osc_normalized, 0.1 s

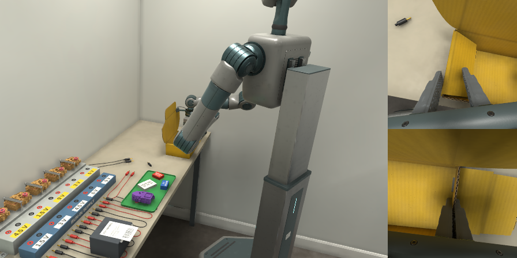R 622 -93 18, 0 0 -100, 46 -89 0, 2. L 490 78 69, 47 27 -84, 71 -68 18, 42. Base. Camera -668 1284 860, 62 -69 -38, -72 -69 7

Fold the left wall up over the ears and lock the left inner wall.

[0.000, 0.000, 0.000, 0.000, 0.000, 0.000, 0.99, 0.009, 0.003, -0.008, 0.054, 0.027, -0.092, 0.40, 0.000, 0.000, 0.000]
